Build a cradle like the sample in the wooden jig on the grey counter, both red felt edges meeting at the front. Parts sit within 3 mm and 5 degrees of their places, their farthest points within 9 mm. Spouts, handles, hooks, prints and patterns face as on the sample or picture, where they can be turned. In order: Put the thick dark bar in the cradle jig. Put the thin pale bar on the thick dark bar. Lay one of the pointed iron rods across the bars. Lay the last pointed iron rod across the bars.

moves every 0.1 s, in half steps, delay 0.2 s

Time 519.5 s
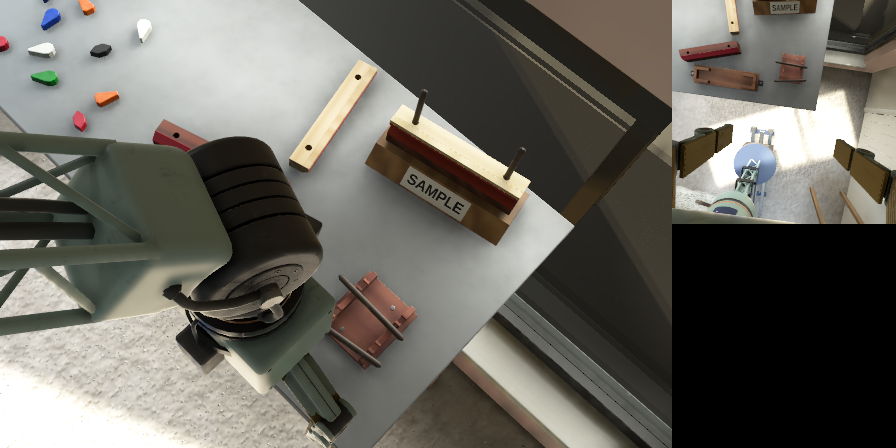C566 R491688295500600500572500431176e403537252

hold
R499502504500498500500
R497504510500494500493
R495510523500488500500
R493516535500482500493
R491520548500474500500
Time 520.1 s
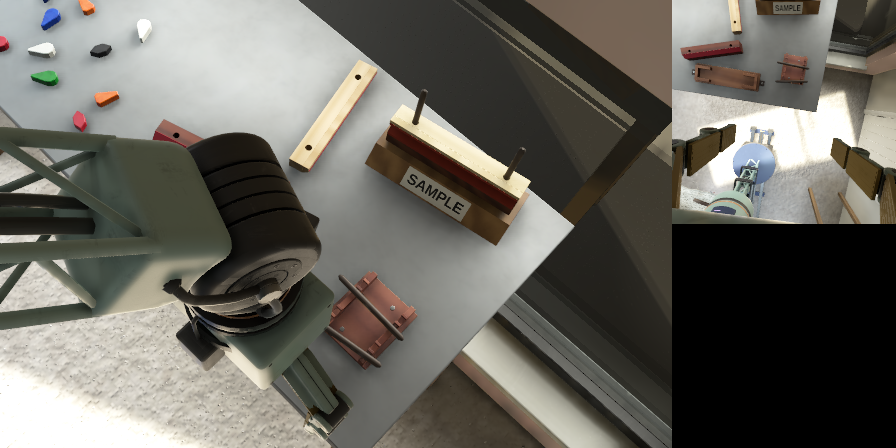C566 R490689297500600500575500434169e404537253

R487524561500468500493
R485530567500466500500
R486532571502464500492
R486530569502462500500
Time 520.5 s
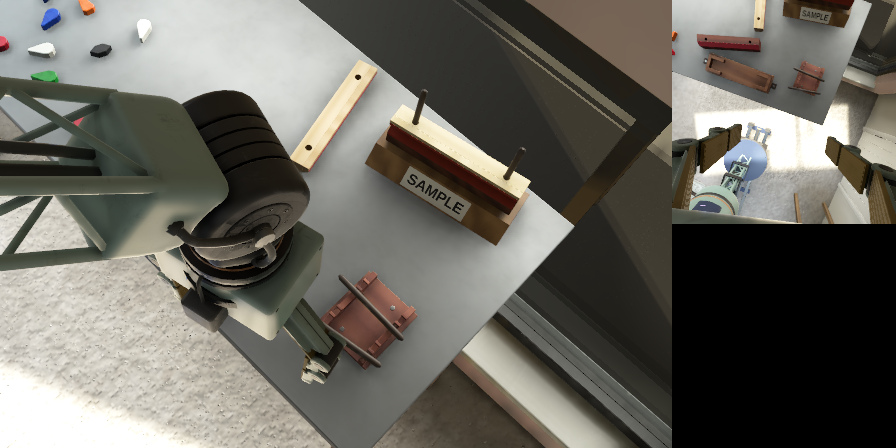C566 R487695309500600499588500453154e406541261

R486528569502464500493
R486528571502464500500
R486530569502464500492
R486530569504464499500
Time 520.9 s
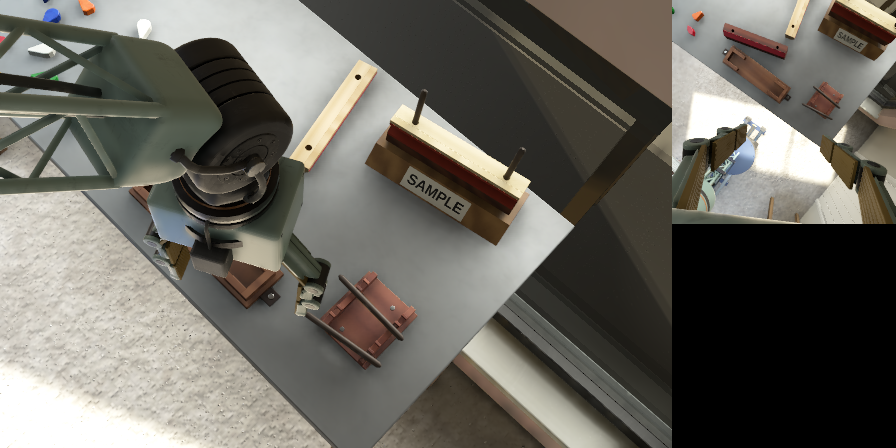C566 R484702326500600498599500483135e408545271

R486530571504464499492
R486532569504462499500
R484534571502462500493
R486536569502464500500
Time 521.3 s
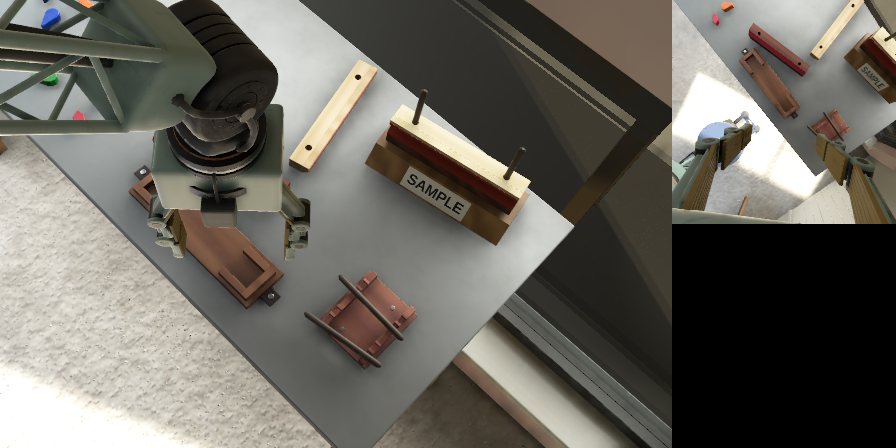C566 R481708340500600499600500508121e409551281

R486540569504464499493
R486542569504464501500
R486542569502464500492
R486544571502464500500
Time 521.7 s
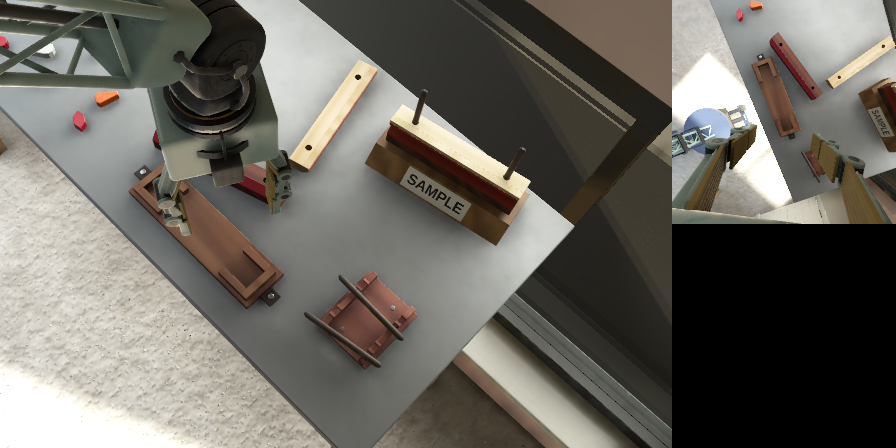C566 R477716355500600499594501535106e411558292

R484544569504464499493
R486544569504464499500
R486544569504464499493
R486544571504464499500
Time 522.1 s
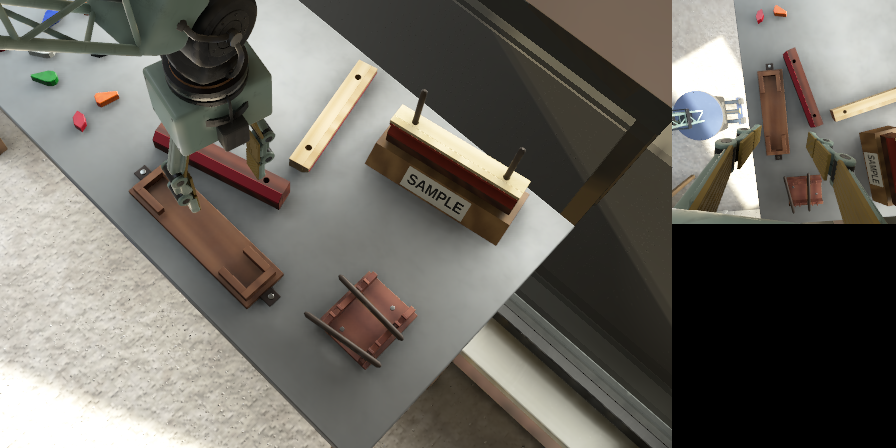C566 R474726370500600499580501560090e412567304

R486544569504464499494
R485544567502464500500
R487544563502466500497
R489542550504474499500
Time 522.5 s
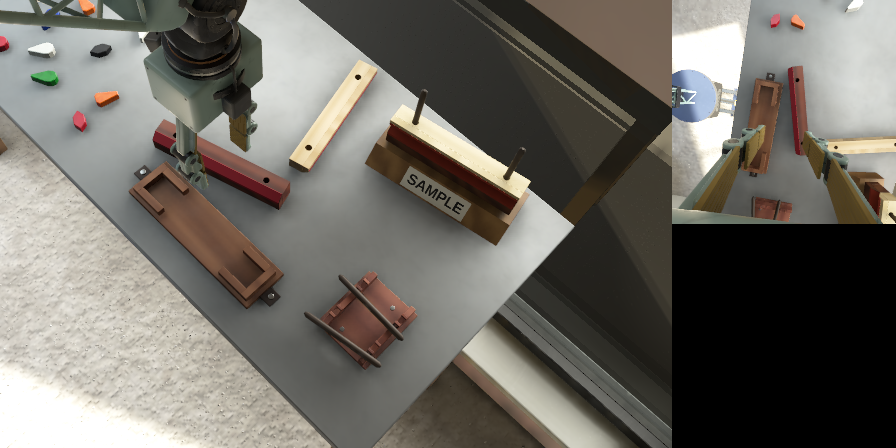C566 R471735385499600499560502580075e413577315

R493540537504482499500
R497532523504488499500
R497524510
R498512502
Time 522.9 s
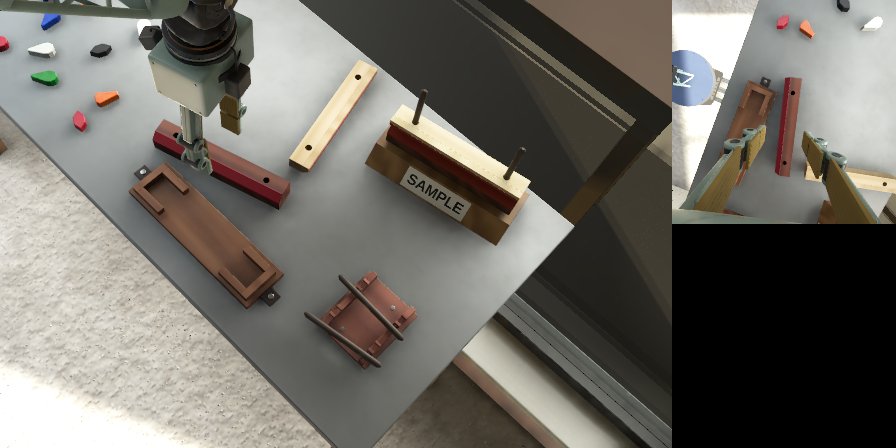C566 R469744394499600499547502588072e414585322

R500506500
hold
hold
hold
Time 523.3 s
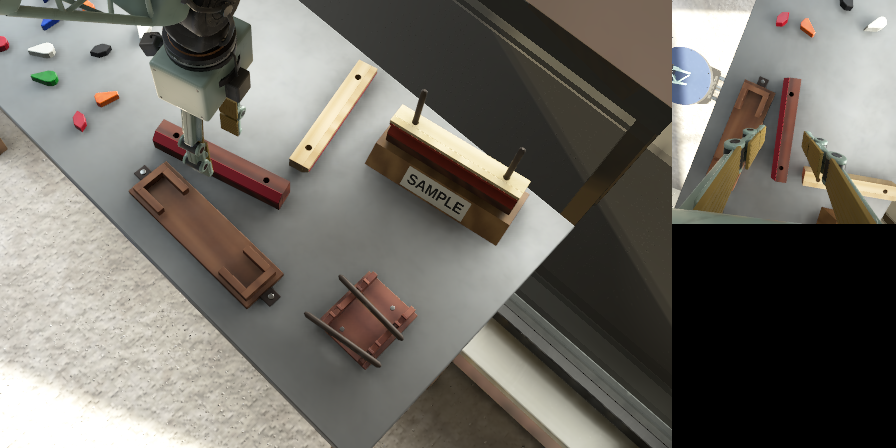C566 R469746394499600500547500588072e414586323

hold
R500502500500498500500
R500508500
R500516502
R502530502
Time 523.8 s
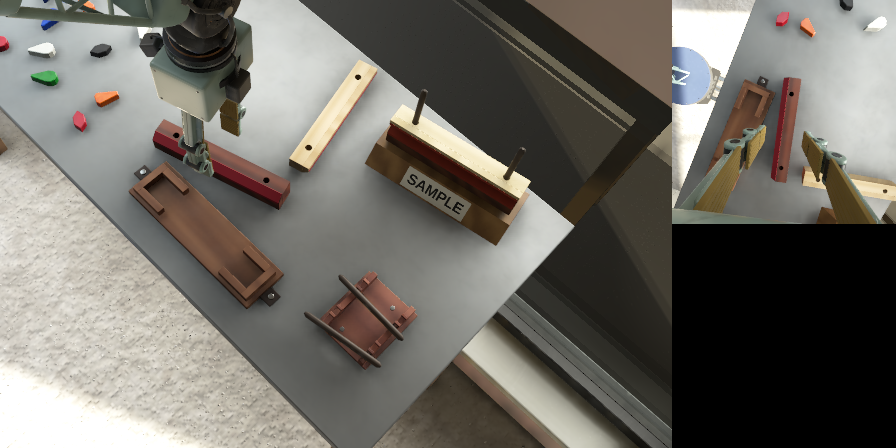C566 R469747394500600500546500589072e414586323

R502540502
R502546502
R500542502
R500536500
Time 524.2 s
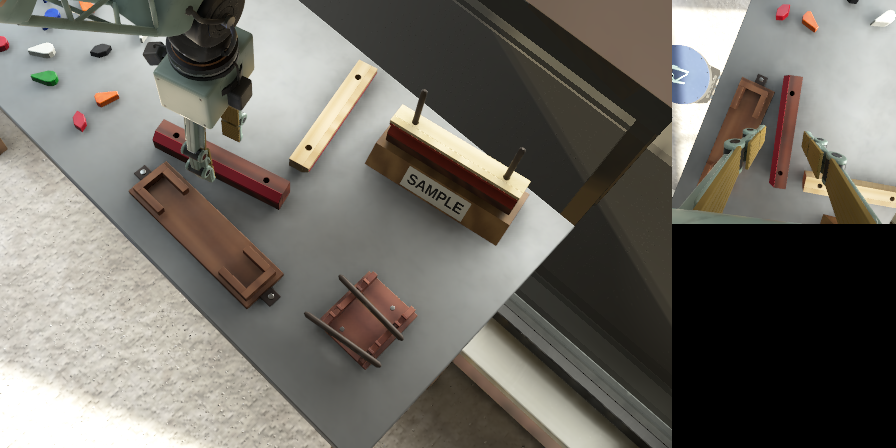C566 R469755395499600500546501589072e416591325

R500528500
R500516500
R500508500
hold
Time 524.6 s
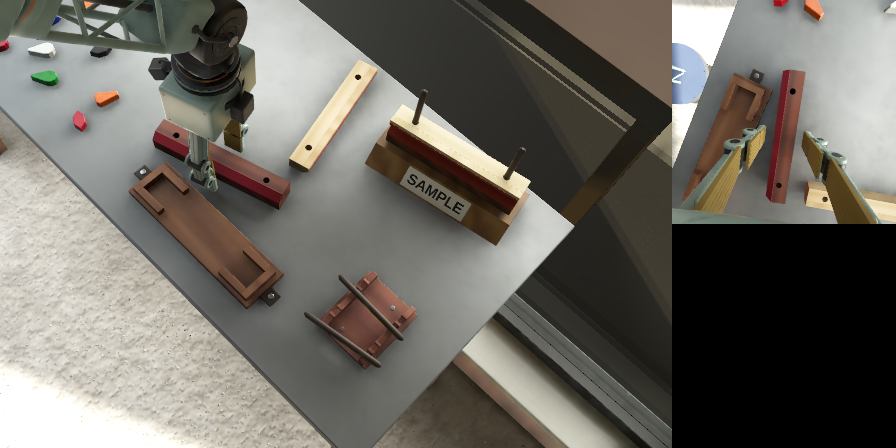C566 R469761395499600500546501589072e418595327

hold
hold
R498500500500500500460
R500500500500500500460
R500500500500500500460
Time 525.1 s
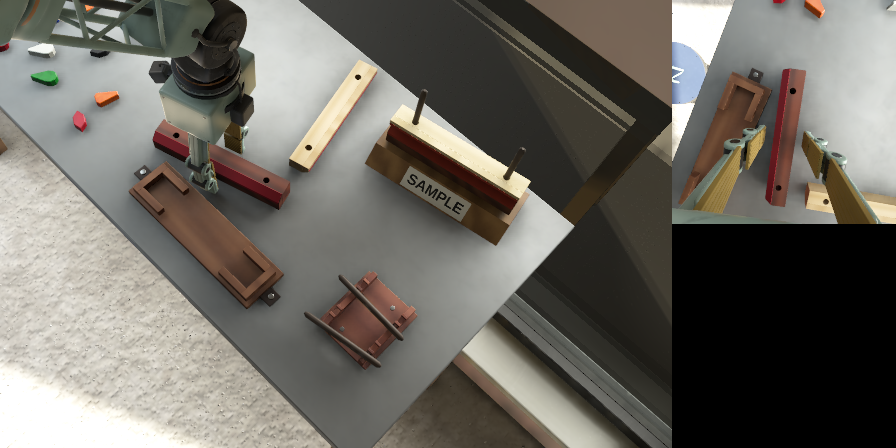C566 R469761395499600500546500589072e418595327

R500500500500500500460
R500500500500500500460
R500500500500500500463
hold
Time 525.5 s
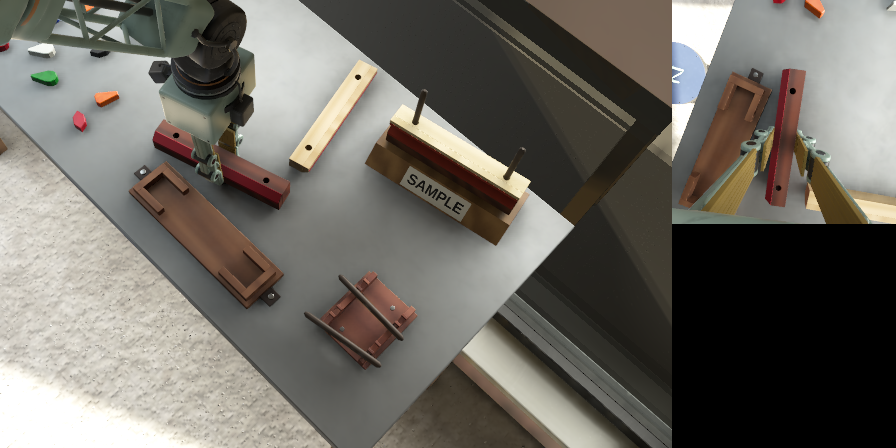C566 R469761395500600500546500589037e418595327

hold
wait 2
R500494500
R500486498
R499472492500502498500
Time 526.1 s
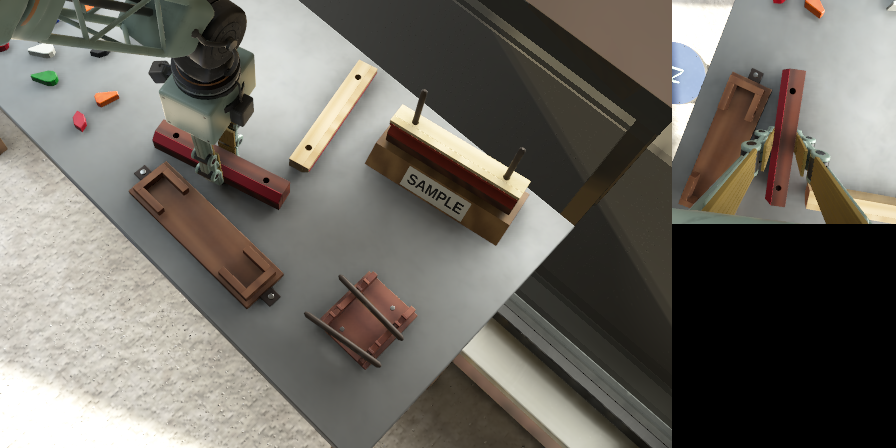C566 R469761395499600500546500589036e418595327

R498462484500506500500
R493452467500510500500
R491452449498514500500
R485460427498520502500
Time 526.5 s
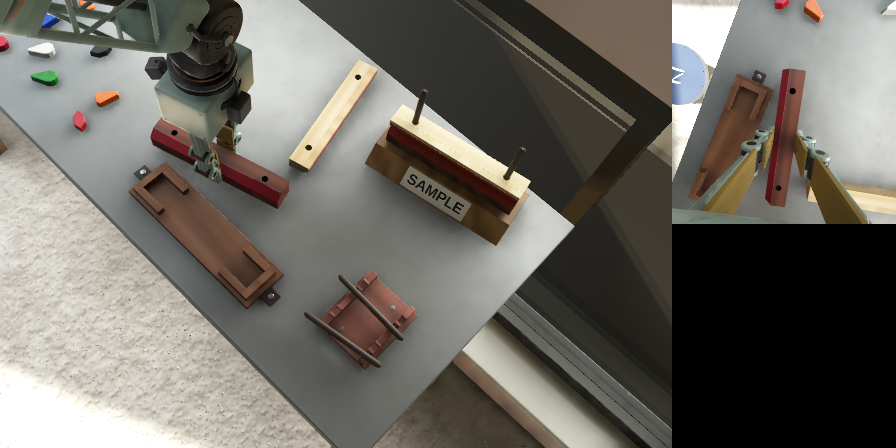C566 R469754391500600501550499587036e416588323

R483474412498524502500
R485490413498524502500
R487502425496522503500
R491512449496514503500
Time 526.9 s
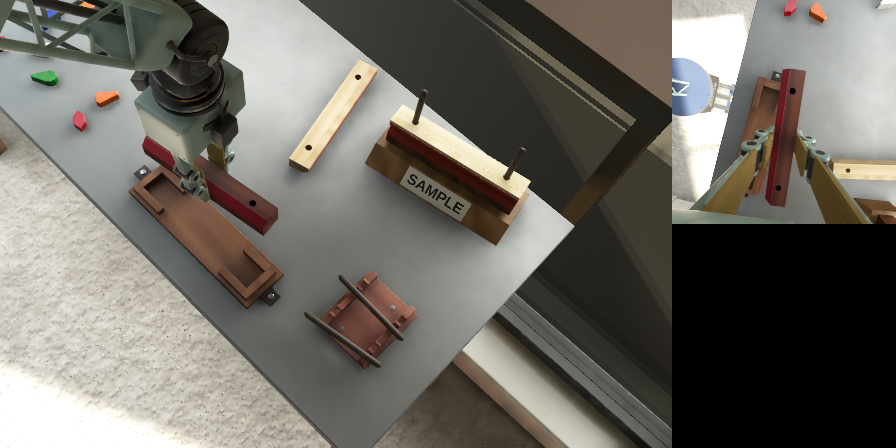C566 R466748376501600502562498579036e414575312

R493518467496508503500
R498518486496504501500
R499518496
R500512500
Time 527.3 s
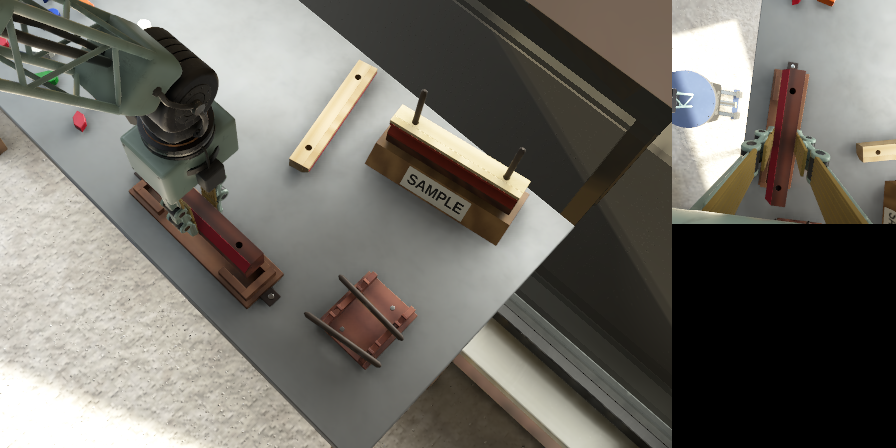C566 R464751366500600501569499572036e415574310

R500508500
hold
R500502500
hold
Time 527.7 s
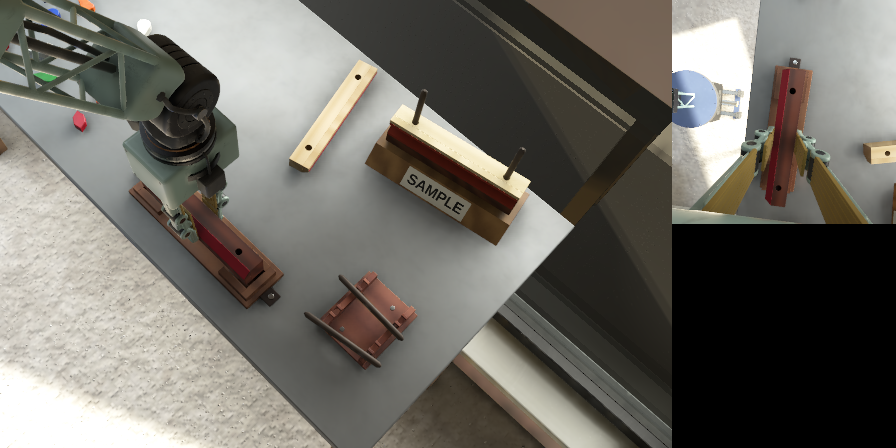C566 R464754366500600500569500572036e416576311

hold
hold
R500502500
R500504500
R500506500
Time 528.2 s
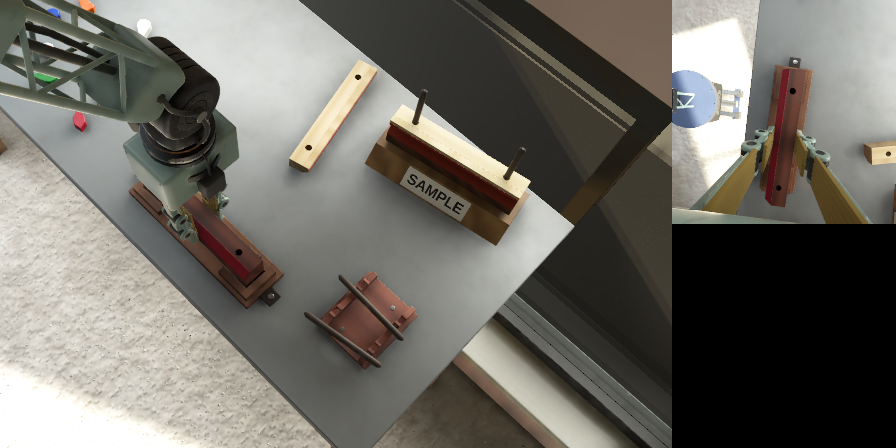C566 R464754365500600500569500572036e416576311

R500504500
R500504498
R497502496
R498502498
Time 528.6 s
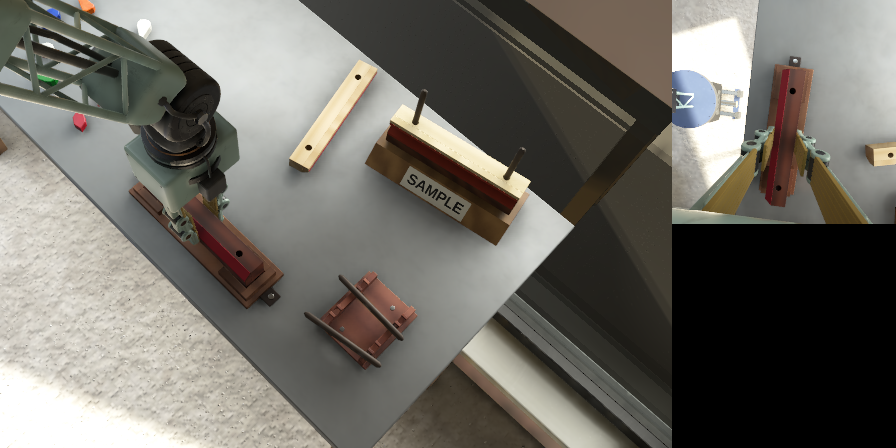C566 R464756365500600500569500572036e417577312

R498504500
R500508500
R500512500
R500510500
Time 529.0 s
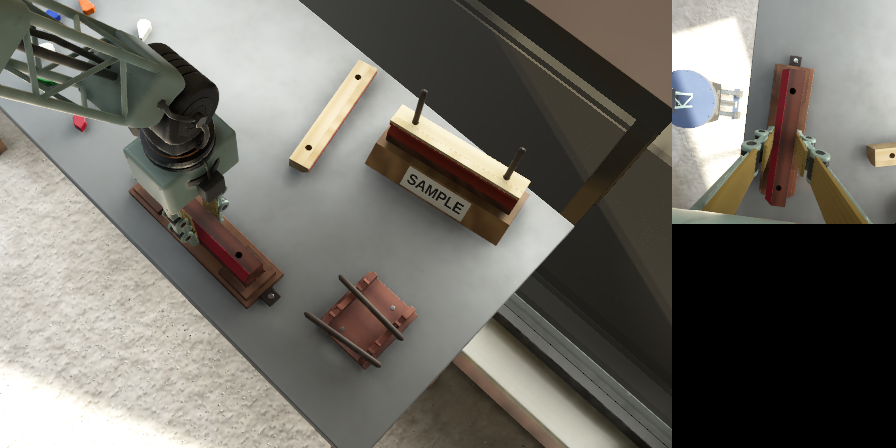C566 R464757365500600500569500572036e417578312

R500508500
hold
hold
hold
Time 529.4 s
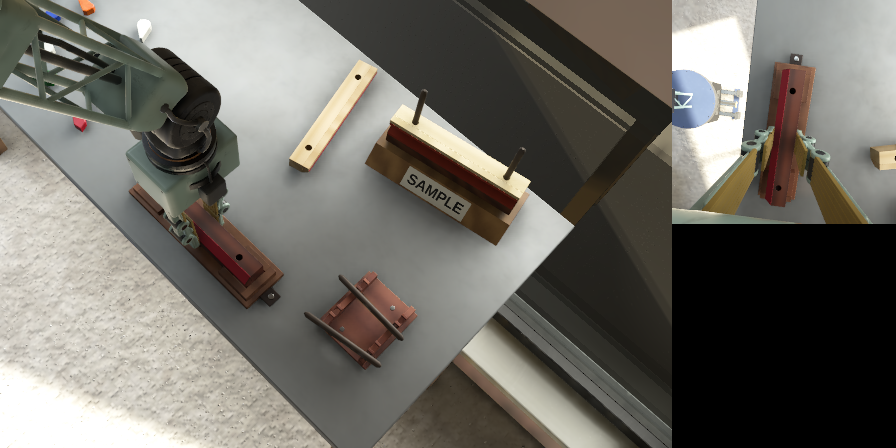C566 R464759365500600500569500572036e418579313

hold
R500500500500500500523
hold
hold
hold
